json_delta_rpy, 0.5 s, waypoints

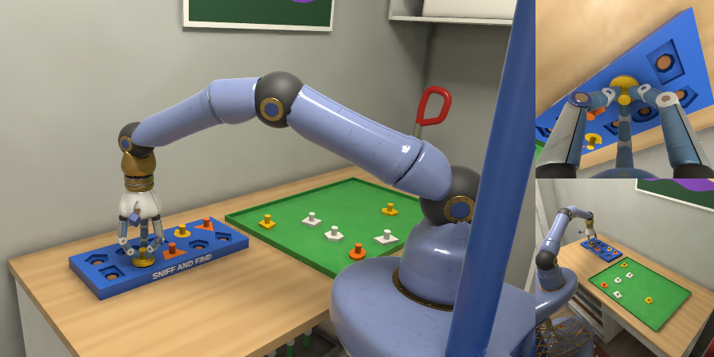R 593 296 59, 0 -1 -100, 91 42 0, 11, tips 0 -14 146, 12 6 146, -12 6 146. Base. Camera -253 738 553, 68 -66 -32, -68 -73 5

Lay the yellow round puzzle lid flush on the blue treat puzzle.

{"arm": {"position": {"x": 4.6, "y": -2.4, "z": -4.4}, "rotation": {"roll": 0.5, "pitch": 0.0, "yaw": -0.5}, "grip": 0.00, "thumb": {"thumb_x": 0.0, "thumb_y": 5.4, "thumb_z": -2.4}, "index": {"index_x": -5.5, "index_y": -3.0, "index_z": -2.5}, "middle": {"middle_x": 7.0, "middle_y": -5.0, "middle_z": -4.0}}, "base": {"forward": 0.0, "left": 0.1, "turn_left": 0.0}}
